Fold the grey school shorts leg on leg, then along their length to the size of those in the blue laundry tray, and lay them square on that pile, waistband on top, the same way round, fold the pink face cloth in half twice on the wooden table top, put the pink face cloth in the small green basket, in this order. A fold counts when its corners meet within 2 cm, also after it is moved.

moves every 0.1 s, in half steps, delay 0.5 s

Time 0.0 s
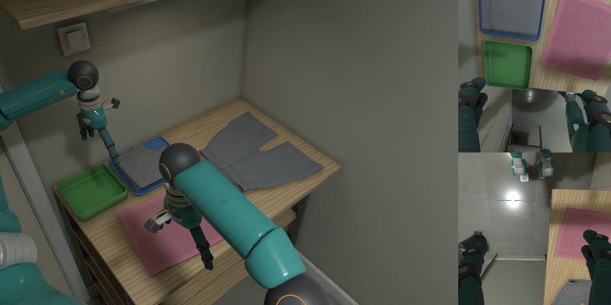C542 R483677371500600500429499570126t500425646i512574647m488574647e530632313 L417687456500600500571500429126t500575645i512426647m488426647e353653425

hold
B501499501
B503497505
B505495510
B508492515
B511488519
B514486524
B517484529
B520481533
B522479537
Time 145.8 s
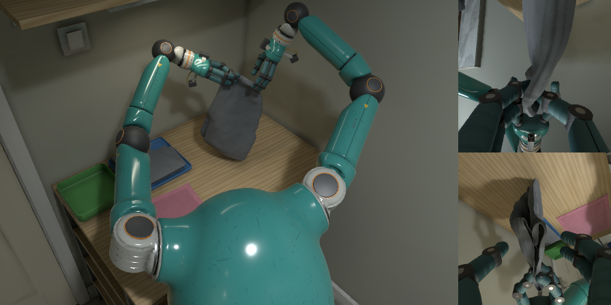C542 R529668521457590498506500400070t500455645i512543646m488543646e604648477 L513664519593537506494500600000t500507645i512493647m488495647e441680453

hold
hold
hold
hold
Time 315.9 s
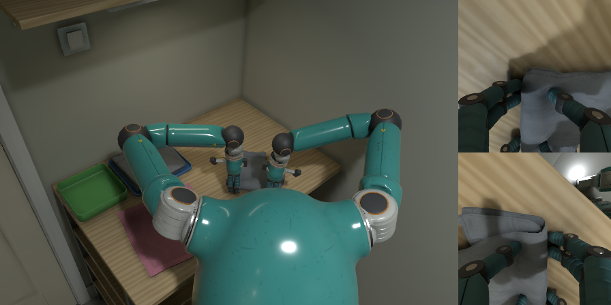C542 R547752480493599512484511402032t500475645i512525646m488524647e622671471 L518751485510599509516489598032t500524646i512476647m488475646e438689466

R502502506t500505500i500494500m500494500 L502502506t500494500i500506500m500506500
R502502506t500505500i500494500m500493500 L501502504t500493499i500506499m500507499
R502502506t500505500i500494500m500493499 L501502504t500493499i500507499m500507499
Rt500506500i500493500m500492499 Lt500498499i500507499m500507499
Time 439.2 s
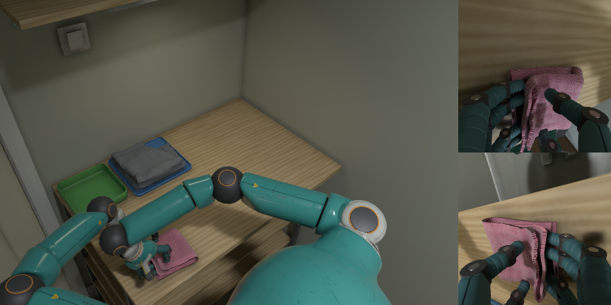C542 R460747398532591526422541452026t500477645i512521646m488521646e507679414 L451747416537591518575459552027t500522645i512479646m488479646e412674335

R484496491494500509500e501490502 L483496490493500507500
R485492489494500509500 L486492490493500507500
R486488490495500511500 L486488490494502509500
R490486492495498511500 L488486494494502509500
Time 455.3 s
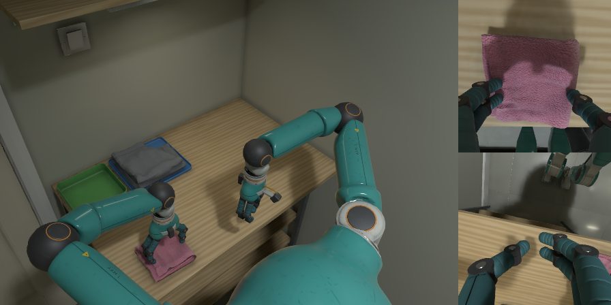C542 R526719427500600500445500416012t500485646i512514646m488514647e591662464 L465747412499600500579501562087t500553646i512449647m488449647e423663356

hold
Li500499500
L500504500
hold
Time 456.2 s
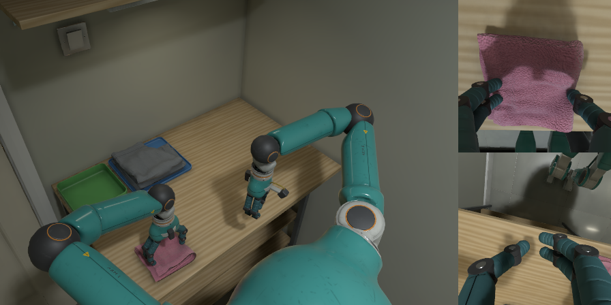C542 R530719429500600500447500415012t500485646i512514646m488514647e596662463 L465749413499600500578501563088t500553646i512448647m488448647e423664356

L500504500
L500504500
hold
Lt500499501i500500501
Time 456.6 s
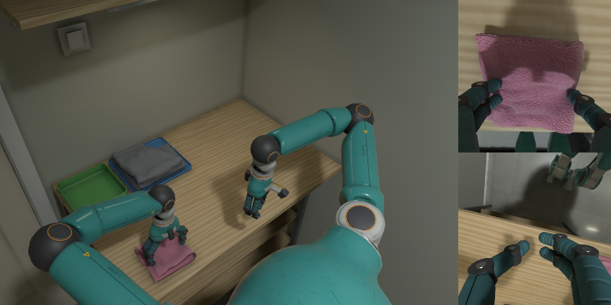C542 R530719429500600500447500415012t500485646i512514646m488514647e596662463 L465749413499600500578501563089t500554645i512448647m488448647e423664357

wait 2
L499504498
L499506498
hold
L500506500
hold
L499506498
hold
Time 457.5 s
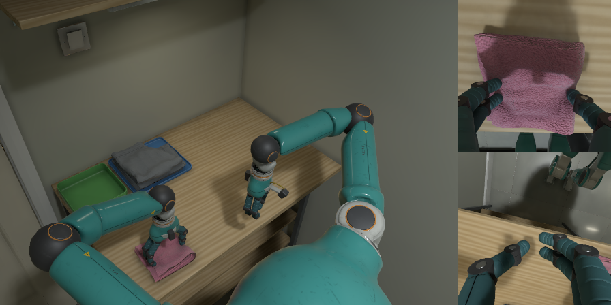C542 R530719429500600500447500415012t500485646i512514646m488514647e596662463 L465750413499600500578501563088t500553646i512448647m488448647e423664357

hold
Lt500495500i500505500m500505500
hold
L500506500m500505500
L500506500i500505500m500506500
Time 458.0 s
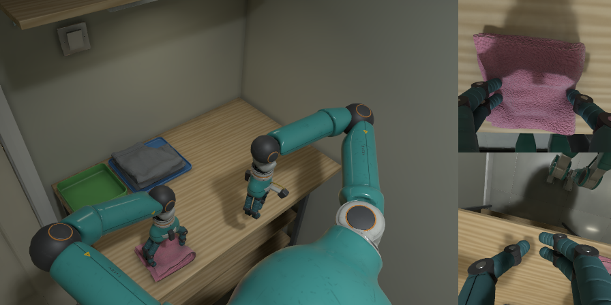C542 R530719429500600500447500415012t500485646i512514646m488514647e596662463 L465750413499600500578501563088t500553646i512448647m488448646e423664357

Lt500498500i500506500
L500506500t500501500m500506500
Lt500503500i500506501m500506501
Li500506501m500506501
Lm500506501
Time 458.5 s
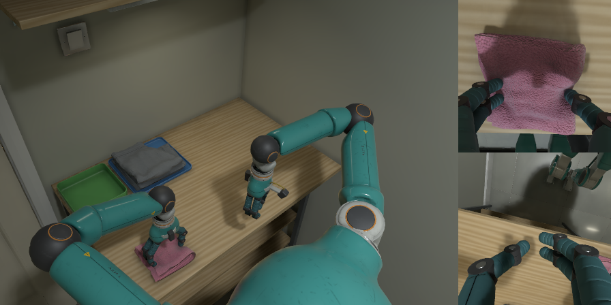C542 R530719429500600500447500415012t500485646i512514646m488514647e596662463 L465750412499600499578502563081t500549645i512451646m488452646e424665357

Lt500501500i500505500
Li500505500m500505500
Li500505500m500505500
Li500505500
Li500505500m500505500
Li500505500m500505500
Li500505500m500505500
Li500505500m500505500
Li500506501
Li500500501m500500501
Lt500493500i500503500m500503500
Lt500488500i500506500m500507500
Lt500485499i500510499m500510499
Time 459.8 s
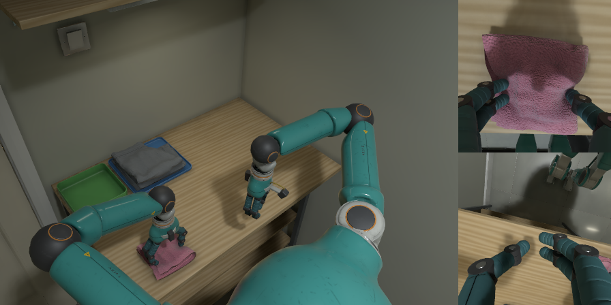C542 R530719429500600500447500415012t500485646i512514646m488514647e596662463 L465750412498600499578502563076t500552646i512458646m488458646e424665357

Lt500488499i500510499m500510499
Lt500489499i500511499m500511499
Lt500491499i500511499m500511499
L501506502t500492499i500510500m500510500
Lt500492499i500510500m500510500
Lt500493499i500509500m500509500
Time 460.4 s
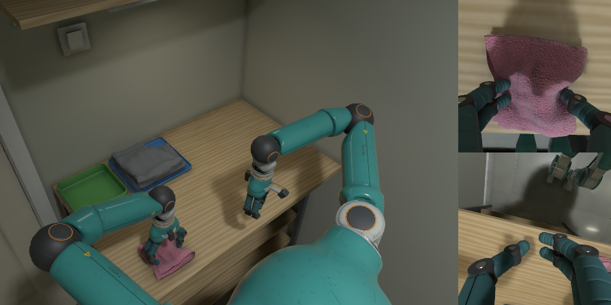C542 R530719429500600500447500415012t500485646i512514646m488514647e596662463 L465750412499600499578502563060t500540645i512463646m488463646e424665357

L502506499t500493499i500508499m500509499
Lt500493499i500508499m500509499
Lt500493499i500507499m500508499
L501506502t500493499i500507500m500508499
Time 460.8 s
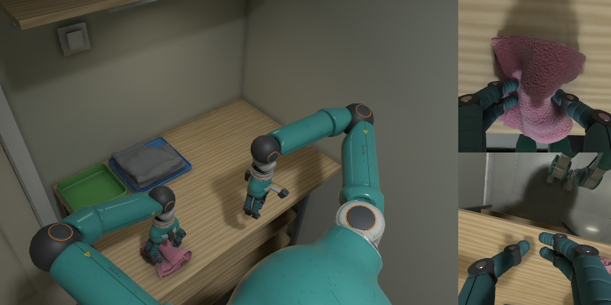C542 R530719429500600500447500415012t500485646i512514646m488514647e596662463 L465750412499600499578502563041t500530644i512473645m488472645e424665357

hold
Lt500493499i500507499m500508499
Li500508499
Lt500493498m500508498
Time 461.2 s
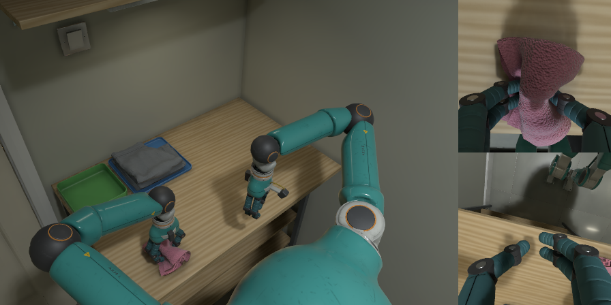C542 R530719429500600500447500415012t500485646i512514646m488514647e596662463 L465750412499600499578501563030t500525644i512479645m488478645e423665357

Lt500492498m500509498
Li500508498
L501506502
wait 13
L500498500
L500494500
L503492501502500499500m500508498
L503484501t500492498i500507498
L500478500
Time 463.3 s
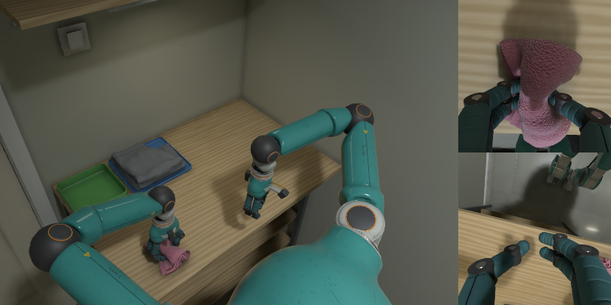C542 R530719429500600500447500415012t500485646i512514646m488514647e596662463 L465750412499600499578501563025t500523644i512481646m488481646e423665357

L500474500
L500470500t500492498i500507498m500507498
L498464501
L498460501
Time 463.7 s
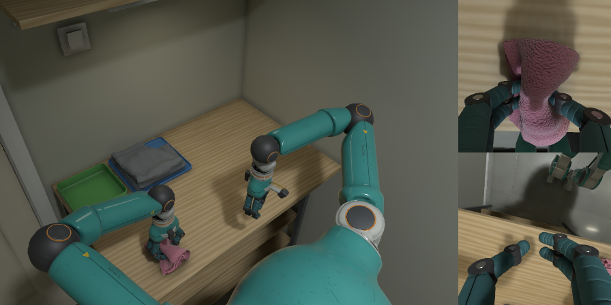C542 R529719429500600500447500415012t500485646i512514646m488514647e596662463 L465748412499600500578501563023t500523644i512482645m488483646e423663356

L500456500
L500456500i500508498
L501456502
L500462500
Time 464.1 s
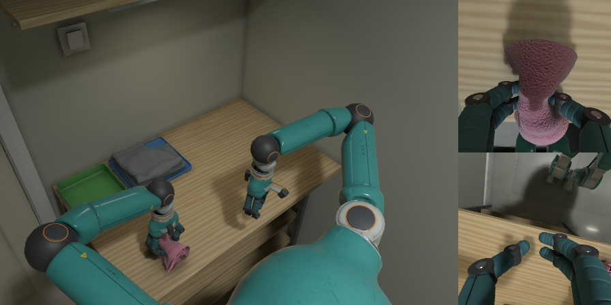C542 R529719429500600500447500415012t500485646i512514646m488514647e596662463 L465741412499600500578500563023t500522644i512482646m488483646e423660354

L500468500t500491498m500508498
L500482500e503488498
Le506488501
Lt500491497i500508498
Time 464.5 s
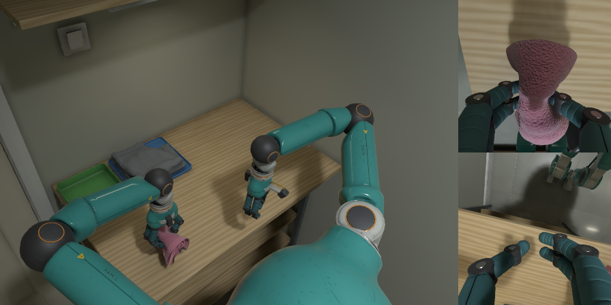C542 R529719429500600500447500415012t500485646i512514646m488514647e596662463 L465732412499600500578500563023t500523644i512483646m488483646e423656352

hold
Lm500508497
hold
B501500500
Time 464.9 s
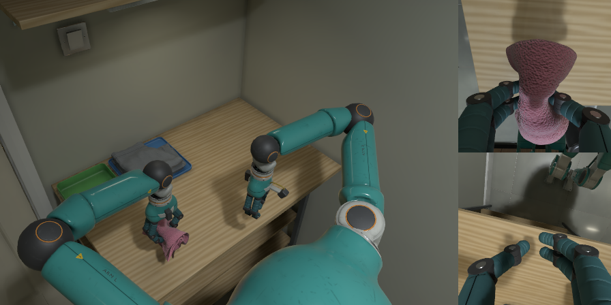C542 R529719429500600500447500415012t500485646i512514646m488514647e596661463 L465727412499600500578500563022t500522645i512483646m488483646e424653351

B508499500
L498500501 B522498500
B537496500
B549494500
B554494500
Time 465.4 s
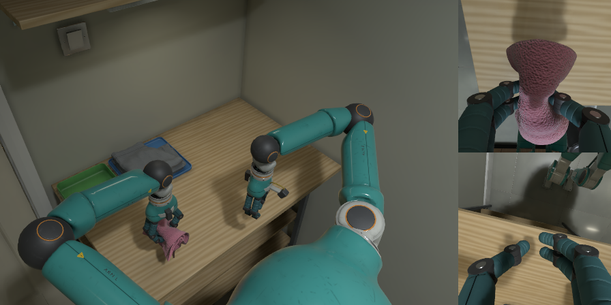C542 R529719429500600500447500415012t500485646i512514646m488514647e596662463 L465727412499600500578500563022t500522645i512483646m488483646e424653352

B554494500
B548495500
B538496500
B525497500
